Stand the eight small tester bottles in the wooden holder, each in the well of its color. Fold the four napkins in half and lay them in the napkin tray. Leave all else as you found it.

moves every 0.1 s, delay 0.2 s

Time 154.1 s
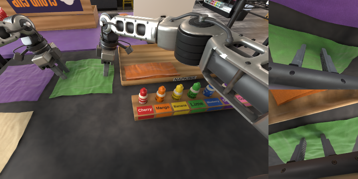C548 R465588360474597496513500401038e534529315 L421588355525597503487500599038e393532283 E492548

R500504500 L500504500
R500503500 L500503500
R500502500 L500502500
R500502500 L500502500
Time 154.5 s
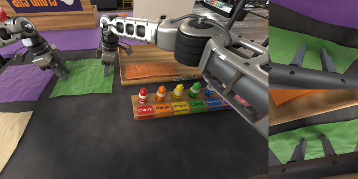C548 R465590360474597496513500401038e534530314 L421590355525597503487500599038e393531283 E492548

R500502500
R500502500500500500497 L500501500
L500501500500500500497
hold
hold
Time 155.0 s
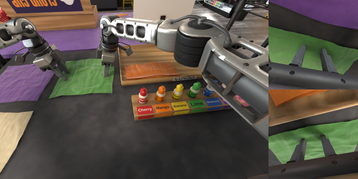C548 R465590360474596497513500401035e534530315 L421590355525597504487500599037e393532283 E492548

hold
hold
R500502500500500500490 L500501501500500500490
R500502500500500500490 L500501501500500500490
L500501500500500500503
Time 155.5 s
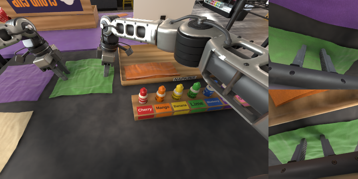C548 R465590360474596497513500401026e534530315 L421590355525597503487500599025e393532283 E492548

hold
R500502500500500499493 L500501500500500500490
L500501500500500500490
hold
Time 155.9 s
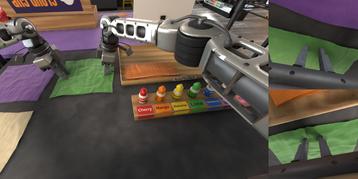C548 R465590360474597497513500401019e533530315 L421590355525597504487500599019e393531283 E492548

L500501501500500500503
R500502500499500500490 L500501501500500500493
R500502500499500500490 L500501500500500500490
R500502500500500500505
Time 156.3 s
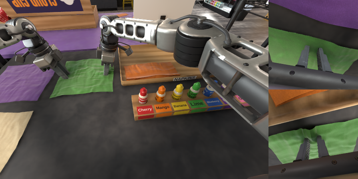C548 R465590360474597497513500401009e533530314 L421590355525597504487500599012e393531283 E492548

hold
hold
hold
R501502500500500500493 L500501500499500500495
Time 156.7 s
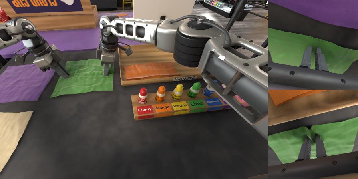C548 R465590360474597497513500401013e533530315 L421590355525597504487499599011e392531283 E492548

R500502500500500500493 L500501500500500500495
L500501501500500500495
R500502500
R500502500499500500495
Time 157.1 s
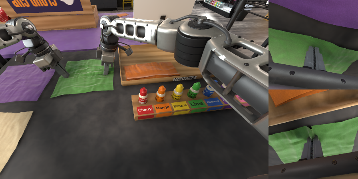C548 R465590360474597497513500401003e533530315 L421590355525597504487500599000e393531283 E492548

hold
hold
hold
hold
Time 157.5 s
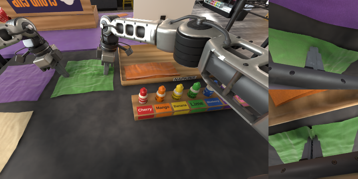C548 R465590360474596497513500401002e533530315 L421590355525597503487500599000e393532283 E492548

hold
L500499500
L500496500
L500494500
L500494500500500500540
L500497500500500500540
L500499500500500500540
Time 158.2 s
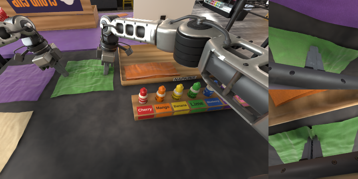C548 R465590360474597496513500401002e533530314 L421588355525597503487500599009e393531283 E492548

L500500500500500500514
hold
hold
L500501501
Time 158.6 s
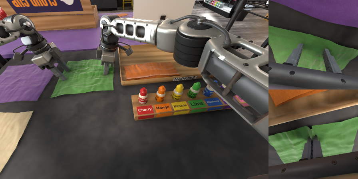C548 R465590360474597496513500401002e533530314 L421588355525597504487500599053e392530283 E492548

L500502501
L500504500
L500505500
L500505500
L500504500
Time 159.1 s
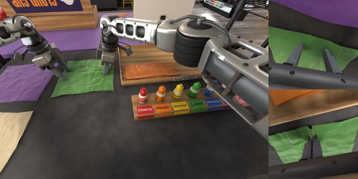C548 R465590360474597496513500401002e533530314 L421589355525597504487500599053e393531283 E492548

L500503500
L499502501
L499502501
hold
